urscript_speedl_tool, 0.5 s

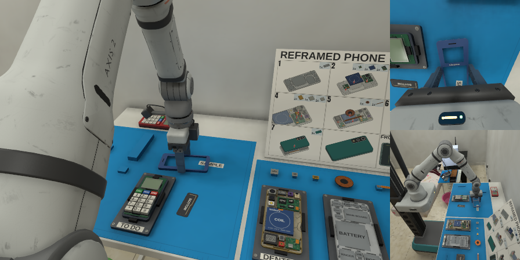R -58 503 634, 0 100 1, 17 -1 99, 65. Camera 518, -3 54 84, 100 6 0

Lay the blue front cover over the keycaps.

speedl(in_tool([0.010, -0.025, -0.077, 0.00, 0.00, 0.41]), a=5)
rq_move(128)
